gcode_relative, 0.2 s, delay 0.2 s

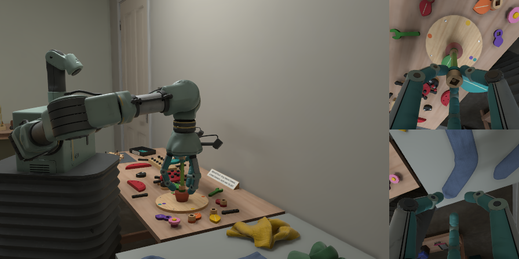R 528 -304 246, -1 0 -100, -31 -95 0, 43, tips 0 -30 147, 26 14 147, -25 15 146. L 454 184 194, -1 0 -100, 2 -100 0, 24, tips 0 20 146, 17 -10 146, -18 -10 146. Base. Camera 646 -1183 549, -10 98 -17, 99 10 1

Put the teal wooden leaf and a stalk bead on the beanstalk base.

T1 G91 G1 X0.0 Y0.0 Z0.0 A0.0 B0.0 C0.0 S42.6
T2 G91 G1 X0.1 Y-0.4 Z-23.2 A0.0 B0.0 C0.0 S8.5
